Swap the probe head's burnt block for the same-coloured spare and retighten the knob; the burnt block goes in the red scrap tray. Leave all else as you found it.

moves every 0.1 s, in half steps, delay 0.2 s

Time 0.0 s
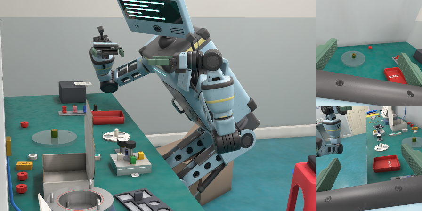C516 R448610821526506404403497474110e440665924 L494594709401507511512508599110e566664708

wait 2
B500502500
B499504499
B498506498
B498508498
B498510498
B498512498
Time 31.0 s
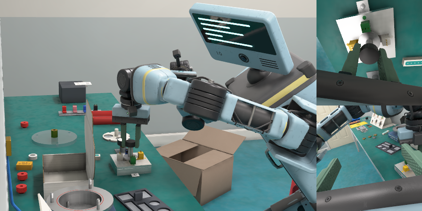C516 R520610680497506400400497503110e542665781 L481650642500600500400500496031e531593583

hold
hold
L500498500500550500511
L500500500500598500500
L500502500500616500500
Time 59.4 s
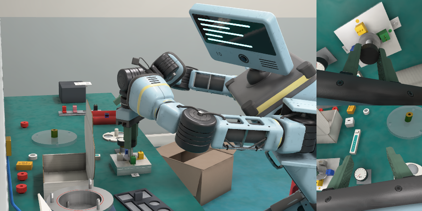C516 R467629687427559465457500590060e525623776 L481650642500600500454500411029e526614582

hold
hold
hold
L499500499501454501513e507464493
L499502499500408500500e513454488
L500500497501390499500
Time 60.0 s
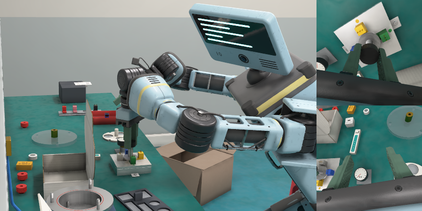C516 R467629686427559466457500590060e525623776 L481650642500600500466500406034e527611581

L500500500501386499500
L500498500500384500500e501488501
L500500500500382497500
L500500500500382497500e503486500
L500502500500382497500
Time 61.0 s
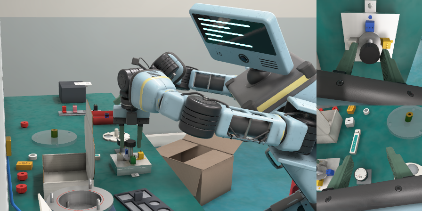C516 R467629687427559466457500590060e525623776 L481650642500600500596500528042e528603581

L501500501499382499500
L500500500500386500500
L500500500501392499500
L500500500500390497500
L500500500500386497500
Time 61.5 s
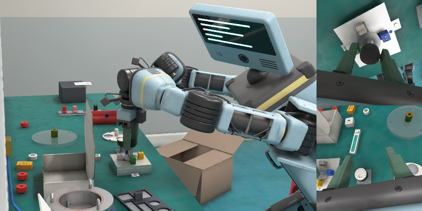C516 R467629687427559466457500590060e525623776 L481650642500600500521500598042e529600581

L500500500499384499500
L500500500499382499500
L500498503500382497500
L500500500500384497500
L500500500499382499500
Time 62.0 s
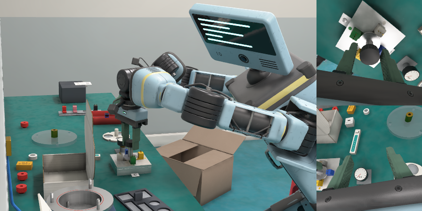C516 R467629687427559466457500590060e525623776 L481650642501600500422500563042e530597582

L500500500499382499460e507478505
L500500500500444500460
L500500500501540501460
L500500500501600501500
L500500500501616501500
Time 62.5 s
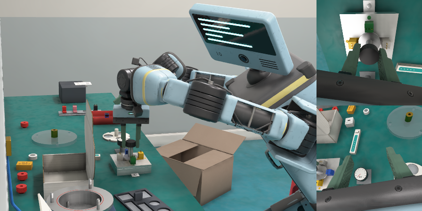C516 R467629687427559466457500590060e525623776 L481650642500600500400500503031e531594582

L500500500500618503500e494514500
L500500500500618503500
L500500500503618503500
L501500499503618503500
L501500499503618503500e499508496
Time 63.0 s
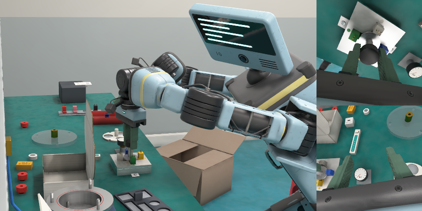C516 R467629687427559466457500590060e525623776 L481650642501600499467501594031e529600582

L501500499503618503500
L500500497503618503500
L500500497501616501500
L500500497501616501500
L500500497501618501500e499510496
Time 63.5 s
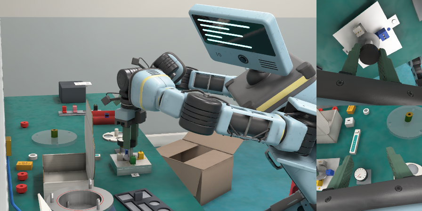C516 R467629687427559466457500590060e525623776 L481650642500600499570500572031e528603581

L500500497501618501500
L499500496500616503500
L499500496500616503500e499506499
L499502496500618503500
L499502496501618504500
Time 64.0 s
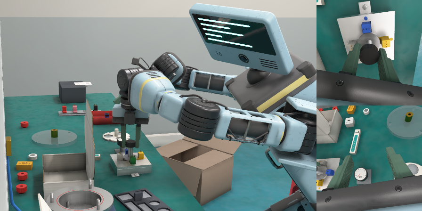C516 R467629687427559465457500590060e525623776 L481650643500600500595499469031e528606581

L499502496501618504500
L499500496501618504500
L497500497501618504500e500502497
L497500497501618501500
L497500497501616501500
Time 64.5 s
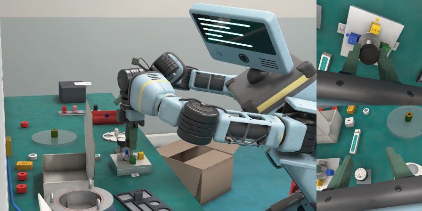C516 R467629687427559466457500590060e525623776 L481650642500600500514500401031e527608581

L497500497503586503500
L497500497501538501500
L497500497501508501500
hold
L500500500500500500500
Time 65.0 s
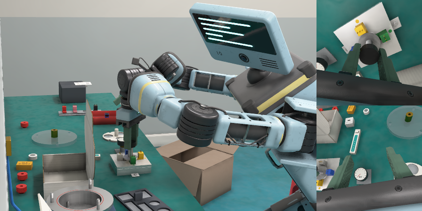C516 R467629687427559466457500590060e525623776 L481650642500600500454500411031e527610581

hold
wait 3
L499500499501452499511e504476499
L499500499501404499500
L499500499501386499500
L500502500500384497500
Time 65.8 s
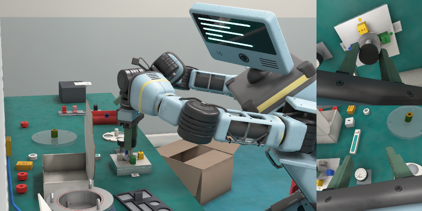C516 R467629687427559466457500590060e525623776 L481650642500600500488500401042e528606581

L500500500499384499500e503486500
L500498500499382499500
L500498500501382499500
L500500500501384499500e503488500
L500500500499384499500
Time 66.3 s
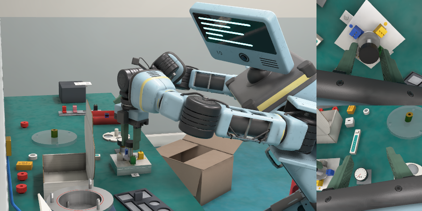C516 R467629687427559466457500590060e525623776 L481650642500600500577500436042e528604581

L500500500499382499500
L500500500500386497500e503486503
L500500500501390499500
L500500500500390500500e499500501
L500500500499386499500
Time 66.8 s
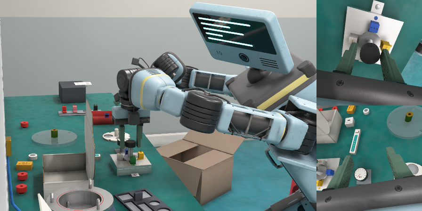C516 R467630687427559466457500590060e525623776 L481650642500600500593500538042e529601581

L500500500500384497500
L500500500500382497500e506484500
L500500500499382499500
L501500501499382499500
L501500501501382499500
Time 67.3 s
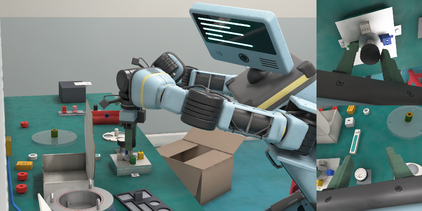C516 R467629687427559466457500590060e525623776 L481650642501600500509500600042e529599581

L500500500501382499500e507478502
L500500500500384497500
L500498500499384499500
L500500500499382499500
L500500500500386497460
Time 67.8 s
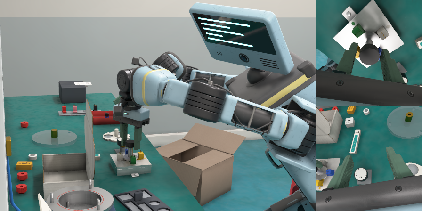C516 R467629687427559466457500590060e525623776 L481650642500600500410500543042e531593582

L500500500501454499460
L500500500500548500460
L500500500499602501500
L500500500500616503500e495516497
L500500500500618503500
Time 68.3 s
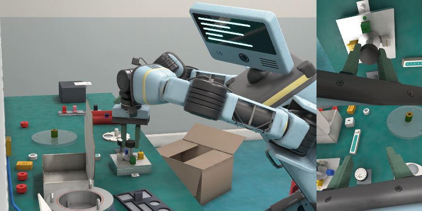C516 R467629687427559466457500590060e525623776 L481650642500600500403500525029e531593583

L500500500500618503500
L500500500501618504500e496514496
L500500500503618503500
L501500499503618503500
L501500499503616503500e500510492
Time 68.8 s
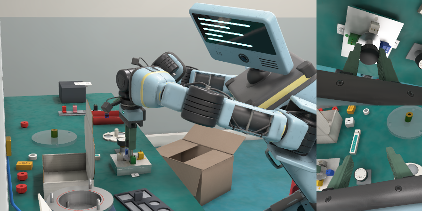C516 R467629687427559466457500590060e525623776 L481650642501600499480501598029e530597582

L501500499503616503500
L500500497503618503500
L500500497503618503500
L500500497501618501500
L500500497501618501500e500510494
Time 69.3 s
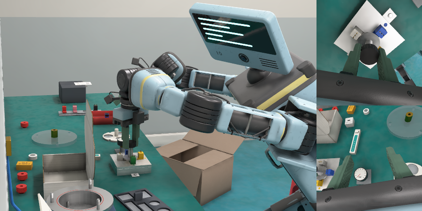C516 R467629687427559466457500590060e525623776 L481650642500600499579500562029e529601582

L500500497501618501500
L499500496501618501500
L499500496503616503500e500508494
L499500496503616503500
L499500496501618504500
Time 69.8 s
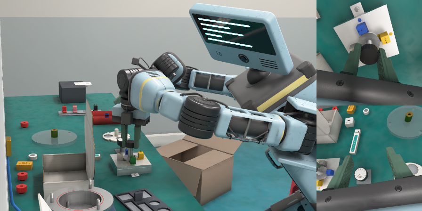C516 R467629687427559465457500590060e525623776 L481650642500600499585499447029e528605581

L497500497501618504500
L497500497503616503500
L497500497503616503500e502508493
L497500497503616503500
L497500497503582503500
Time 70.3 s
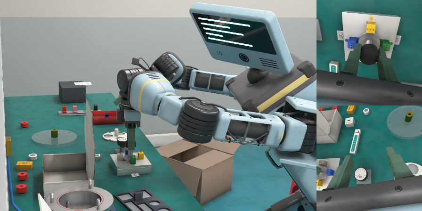C516 R467629687427559465457500590060e525623776 L481650642501600499490499400029e527608581

L497500497503534503500
hold
hold
L500500500500500500500
hold
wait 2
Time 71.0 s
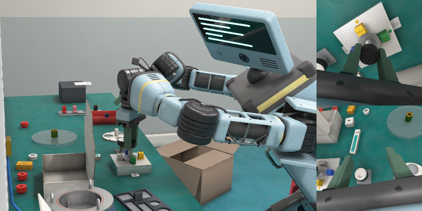C516 R467629687427559466457500590060e525623776 L481650642500600499454499411029e527609581

L499500499503450500513e506478495
L499500499503400500500
L499500499501382499500
Re500500500 L500502500500382497500e503486500
L500500500499384499500
L500498500499384499500
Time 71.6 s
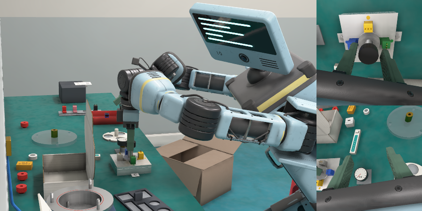C516 R467629687427559466457500590060e525623776 L481650642500600500511500401042e528605581

L500500500501382499500
L500500500501382499500e503482503
L500500500499388499500
L500500500499392499500e500496503
L500500500501390499500
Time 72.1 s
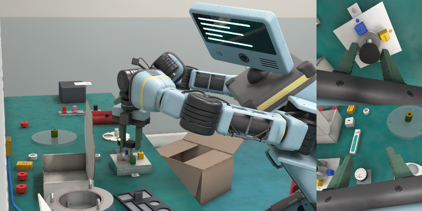C516 R467629686427559466457500590060e525623776 L481650642500600500597500476042e529600581

L500500500501384499500
L500500500499382499500
L501500501499382499500
L501500501500382497500
L500500500500384497500e505482503
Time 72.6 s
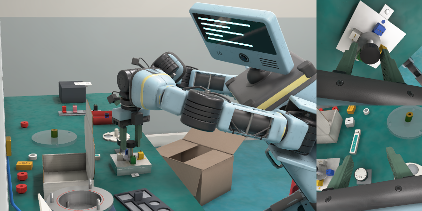C516 R467629687427559466457500590060e525623776 L481651642500600499567501574042e529599581

L500500500499382499500
L499498501499382499500
L499498501501384499500
L500500500501384499500e507480502
L501500499500382497500
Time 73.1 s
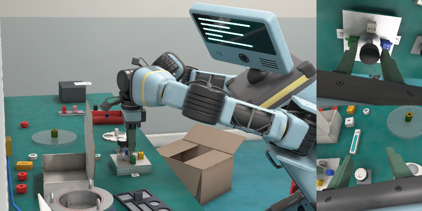C516 R467629687427559466457500590060e525623776 L481650642501600500474501596042e530595582

L500500500499382499500
L499500501499382499500
L500500500500390497460
L500500500501462499460
L500500500500556500463e500504497
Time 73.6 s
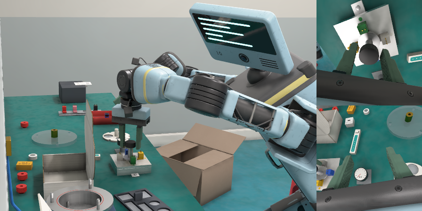C516 R467629687427559466457500590060e525623776 L481650642500600500400500509042e532590584

L500500500500606503500
L500500500500618503500
L500500500500618503500
L500500500500616503500
L500500500501616504500e497512494
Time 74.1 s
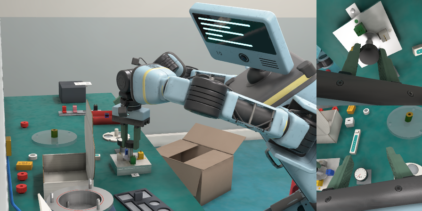C516 R467629687427559466457500590060e525623776 L481651642501600500425501566031e531594583

L500500500503618503500
L501500499503618503500
L501500499503618503500
L501500499501618501500
L500500497501618501500e497510497
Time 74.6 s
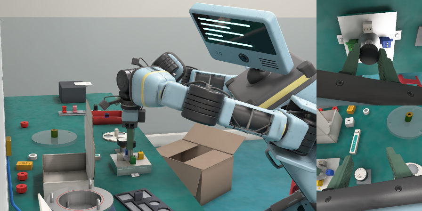C516 R467629687427559466457500590060e525623776 L481651642500600499526501597031e530598582

L500500497501616501500
L500500497501616501500
L500500497500618503500
L500500497500618503500e497512497
L499500496500618503500
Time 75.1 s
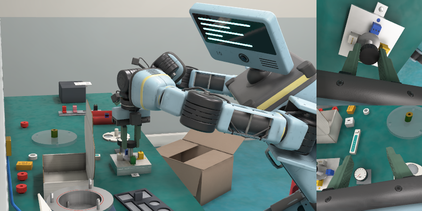C516 R467629687427559466457500590060e525623776 L481651642500600500598500520031e529602581

L499500496500616503500
L499500496500618503500e499508493
L499500496501618504500
L497500497501616504500
L497500497503616503500e500510494
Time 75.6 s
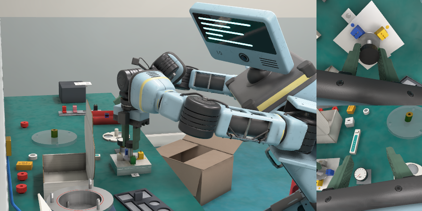C516 R467629687427559466457500590060e525623776 L481651642500600499561499421031e528605581

L497500497503618503500
L497500497503614503500
L497500497501578501500
L499500499501530501500
hold
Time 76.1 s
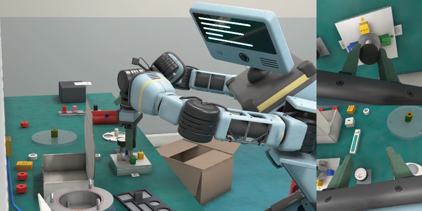C516 R467629687427559466457500590060e525623776 L481651642500600500460500408031e527608581

hold
L499500499501450499511e503490497
L499500499501400499500
L499500499501382499500
L500500500501382499500
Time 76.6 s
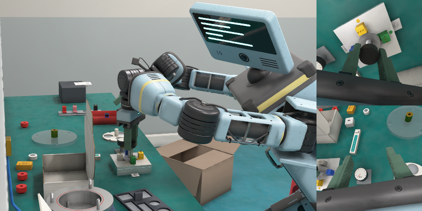C516 R467629687427559466457500590060e525623776 L481651642500600500478500402040e528606581

L500500500500384497500
L500500500500382497500e501486501
L500500500499382499500
L500500500499384499500
L500502500501382499500e503488500
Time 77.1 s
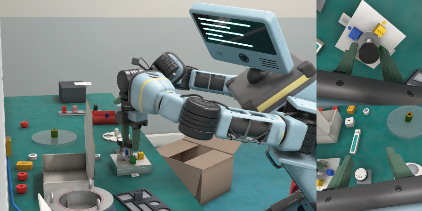C516 R467629687427559466457500590060e525623776 L481651642500600500578500437042e528604581

R500500500 L500500500501382499500
L501498499499382499500
L501498501499384499500
L500500503501384499500e504480504
L500502500501382499500
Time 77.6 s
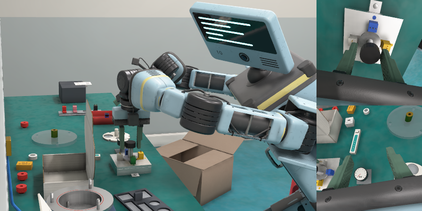C516 R467629687427559466457500590060e525623776 L481651642500600499595500532042e529601581

L500498500500382497500
L500498500500384497500
L500500500499384499500
L500502500499382499500
L501500501500382497500e505478506
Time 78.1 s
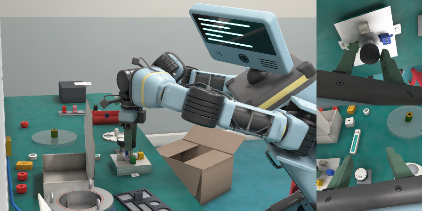C516 R467629687427559466457500590060e525623776 L481651642500600500503500600042e530597582

L500500500500382497500
L500498500499382499500
L500500500500382497500
L499500501501384499500
L500500500499400499460
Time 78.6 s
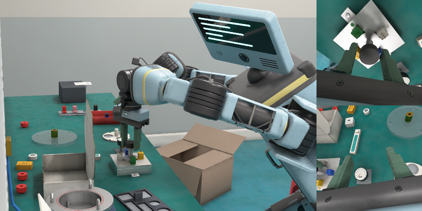C516 R467629687427559466457500590060e525623776 L481651642500600500417500556042e531592583

L501500501500480500460
L500500500501570501463e497508497
L500500500501610501500
L499500499500616503500
L499500499500618503500
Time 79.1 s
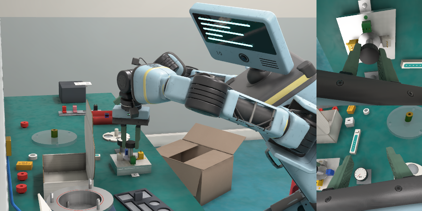C516 R467629687427559466457500590060e525623776 L481651642500600501402500521029e532591583

L499500499500618503500
L499500499501616504500e497512494
L499500499501616504500
L499500499501618504500
L499500499503618503500
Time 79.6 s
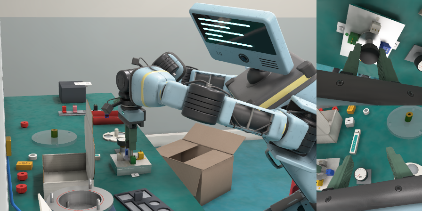C516 R467629687427559466457500590060e525623776 L481651642501600499486501599029e530597583

L499500499503618503500e499512493
L499500499503618503500
L499500499503618503500
L499500499503614503500
L499500499503594503500e500506494
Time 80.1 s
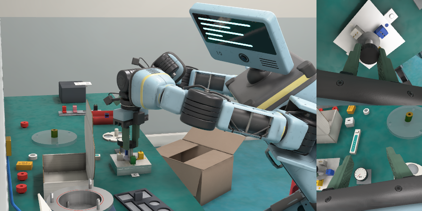C516 R467629687427559465457500590060e525623776 L481651642501600498583500556029e529601582

L499500499501576501500
L499500499501568501500
L499500499501566501500
L499500499501564501500
L499500499501564501500
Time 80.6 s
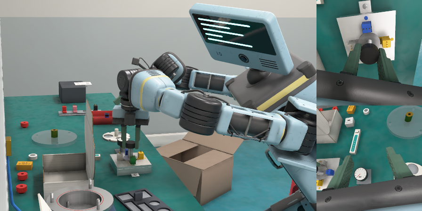C516 R467629687427559466457500590060e525623776 L481651642500600499598500479029e528603581

L499500499503564503500
L499500499503564503500e502502493
L499500499501564501500
L499500499503564503500
L499500499503566503500
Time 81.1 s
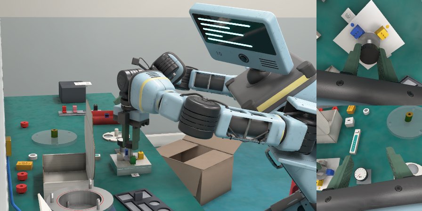C516 R467629687427559465457500590060e525623776 L481651642500600499568499427029e528605581

L500500497503566503500
L500500497503564503500
L500500497501564501500
L500500497501566501500e502500496
L500500500500500500500
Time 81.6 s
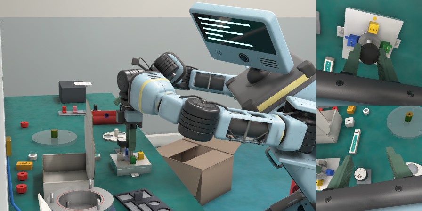C516 R467630687427559466457500590060e525623776 L481651642500600499519499402029e528606581

hold
hold
hold
hold
L501500499500498500500
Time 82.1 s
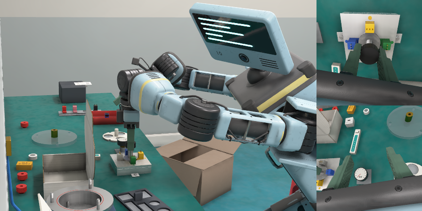C516 R467629687427559466457500590060e525623776 L481651642500600499506499400029e528606581

L501500499500510500500
L500500500500526500500
L500500500500538500500
L501500499500540500500
L501500499500542500500
L501500499501540501500
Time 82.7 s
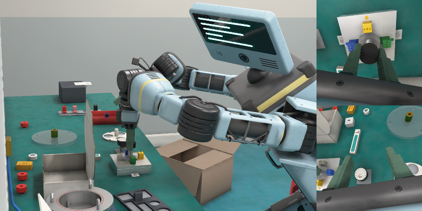C516 R467629687427559466457500590060e525623776 L481651642500600499490499401030e527607581

L501500499501526501500
hold
hold
L499500499500504500517
hold
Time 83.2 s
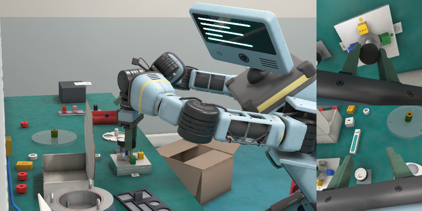C516 R467629687427559466457500590060e525623776 L481651642500600500470500405031e527607581

hold
hold
L501498501
L501486501
L500470500500500500532
L502448496503496503500
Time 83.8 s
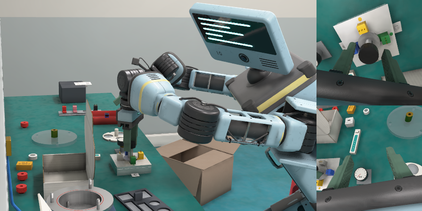C516 R467629687427559466457500590060e525623776 L481650642500600500468500405048e527607581

L503432489504490507500
L504436475512480516500
L505448461520468528500
L507458451524462532500
L508460449524462532500
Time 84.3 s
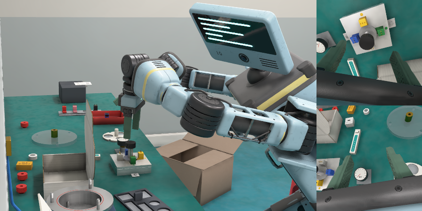C516 R467629687427559465457500590060e525623776 L481636638490599506479504402080e533602572

L507460451524462532500
L507460451524462532500
L508460449522462534500
L507460448522460534500
L507460451522462531500
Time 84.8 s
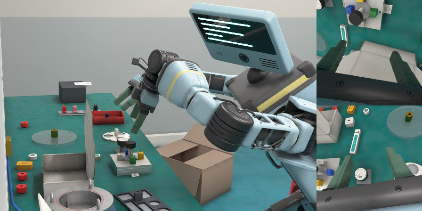C516 R467629687427559465457500590060e525623776 L483625625455587518511525404080e549603551

L507464454523468528500e555506459
L506472462517474522500
L504480472512480516500
L502486482508486512500
L501492489504492507500
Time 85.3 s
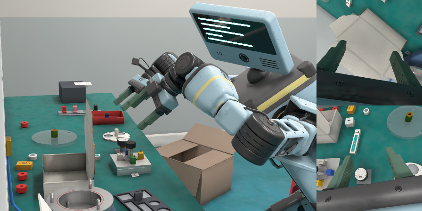C516 R467629686427559465457500590060e525623776 L485615613429569515529548417080e561606541

L500496494501496504500
hold
L500500500
hold
hold
